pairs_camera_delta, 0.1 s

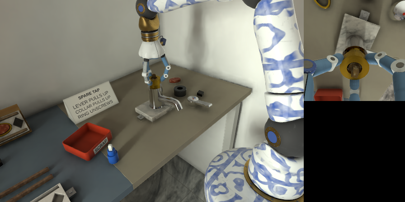R 8 -87 757, 9 84 54, 50 43 -75, 43, tips 0 -29 146, 25 15 146, -26 15 146. Base. Camera 473, -9 -84 -53

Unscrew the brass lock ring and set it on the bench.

position x=-1 y=-10 z=-6 rotation rx=+0.1 ry=+0.3 rz=+0.2 grip=-15 thumb thumb_x=+0 thumb_y=+19 thumb_z=-8 index index_x=-23 index_y=-12 index_z=-11 middle middle_x=+24 middle_y=-14 middle_z=-12 | base forward=+0 left=+0 turn_left=+0.0
